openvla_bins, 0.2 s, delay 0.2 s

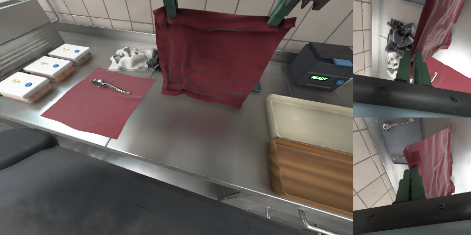R 206 -209 265, 12 7 99, -21 98 -4, 2. L -10 -258 300, 14 8 99, -22 97 -5, 8. Base. Head 17 54. Camera 393, 0 -58 -81

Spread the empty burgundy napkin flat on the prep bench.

130 113 127 136 131 128 1 131 111 128 136 131 128 17 128 128 128 128 128
